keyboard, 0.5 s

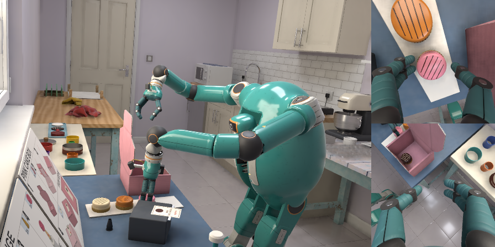R -153 322 1597, -19 84 -51, -94 0 34, 44, tips 0 -31 146, 12 30 147, -12 30 147. L -90 528 1171, -9 99 10, -1 -10 99, 72, tips 0 45 145, 12 -44 147, -12 -44 146. Base. Camera 560, 2 21 98, 100 -9 0

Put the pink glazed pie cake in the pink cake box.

L> x20 thumb 0 -7 0 index 0 7 0 middle 0 7 0
